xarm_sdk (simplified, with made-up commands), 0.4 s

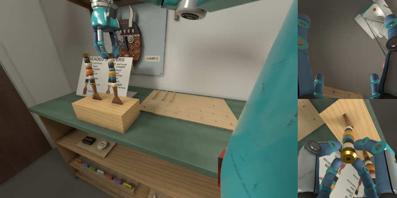R 508 -275 1089, 0 -1 -100, 83 55 -1, 31, tips 0 -22 123, 22 0 123, 0 22 123, -22 0 123. L 455 161 1274, 0 0 -100, 0 -100 0, 126, tips 0 73 123, 73 0 123, 0 -73 123, -73 0 123. Base. Head -49 26. Camera 137 -69 1103, 59 -68 -44, -75 -66 0
right.set_servo_cartesian([508.4, -274.9, 1089.2, -179.6, 0.3, 123.5])
right.set_gripper_position(212)
right.move_thumb(0.0, -22.4, 123.4)
right.move_index(22.2, 0.0, 123.4)
right.move_middle(0.0, 22.4, 123.0)
right.move_ring(-21.7, 0.0, 123.2)
left.set_servo_cartesian([454.7, 160.6, 1273.7, 179.9, -0.1, -0.2])
left.set_gripper_position(850)
left.move_thumb(0.0, 72.7, 123.1)
left.move_index(72.8, 0.0, 123.1)
left.move_middle(0.0, -72.8, 123.1)
left.move_ring(-72.8, 0.0, 123.1)
base.move(0.0, 0.0, 0.0)
head.move(-48.7, 25.8)

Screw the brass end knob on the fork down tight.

right.set_servo_cartesian([507.9, -275.1, 1089.7, -179.5, 0.3, 121.4])
right.set_gripper_position(48)
right.move_thumb(0.0, -13.9, 123.5)
right.move_index(14.3, 0.0, 123.5)
right.move_middle(0.0, 16.0, 123.0)
right.move_ring(-14.9, 0.0, 123.3)
left.set_servo_cartesian([454.5, 160.5, 1273.8, 179.9, -0.1, -0.2])
base.move(0.1, -0.1, 0.0)
